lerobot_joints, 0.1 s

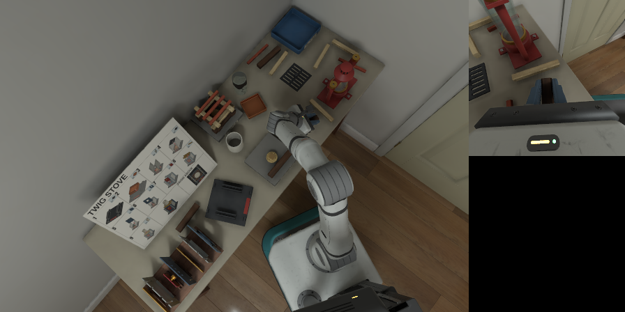R joints 1 20 116 123 -58 127, 519 -170 37, 1 -72 -70, -100 -1 -1, 21. Torso joints 302. Camera 142 218 1340, 28 -4 -96, -42 -90 -9
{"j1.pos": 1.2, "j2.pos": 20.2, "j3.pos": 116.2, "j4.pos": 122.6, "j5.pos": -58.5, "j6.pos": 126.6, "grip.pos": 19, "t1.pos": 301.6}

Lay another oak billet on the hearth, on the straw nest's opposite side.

{"j1.pos": -1.8, "j2.pos": 17.6, "j3.pos": 115.0, "j4.pos": 122.9, "j5.pos": -59.0, "j6.pos": 125.8, "grip.pos": 12, "t1.pos": 301.5}
